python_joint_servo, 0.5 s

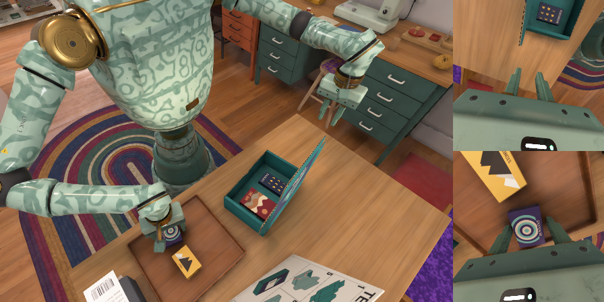R joints 25 60 -54 112 76 -88 99, 338 -320 23, 3 0 -100, -45 -89 -1, 71. L joints 68 30 -54 83 115 -130 0, 534 189 234, 0 -10 -99, -100 -1 1, 30. Torso joints 392. Base. Camera 630 -404 746, -39 47 -79, 77 63 0
right.servo_j([0.436, 1.056, -0.951, 1.957, 1.328, -1.543, 1.736])
right.gripper.move(0.071)
left.servo_j([1.187, 0.521, -0.941, 1.450, 2.010, -2.271, 0.007])
left.gripper.move(0.030)
torso.move(0.392)
base.move(0.000, 0.000, 0.000)

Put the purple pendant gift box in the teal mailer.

right.servo_j([0.453, 1.075, -0.946, 1.990, 1.361, -1.572, 1.758])
right.gripper.move(0.043)
left.servo_j([1.186, 0.522, -0.941, 1.451, 2.009, -2.270, 0.008])
